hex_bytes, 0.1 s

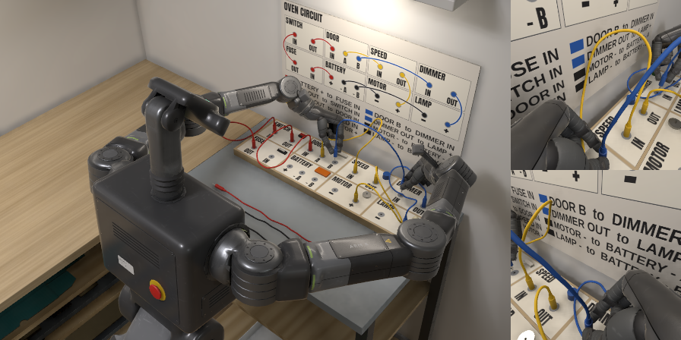R 352 1114 1220, -53 82 22, 38 0 93, 0, tips 15 35 125, 16 56 126, 7 44 67, -10 42 60, -22 40 54. L 178 1115 1378, 16 82 -55, -96 0 -27, 0, tips 14 -36 125, 16 -57 127, 7 -44 68, -10 -42 60, -22 -40 55. Base. Camera 1186, -3 65 76, 100 5 0

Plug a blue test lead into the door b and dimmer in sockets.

7F080181981780C811FFF8008008008008008008008008008008008008008008007F680A80D800800800FFF800800800800800800800800800800800800800800800800800800
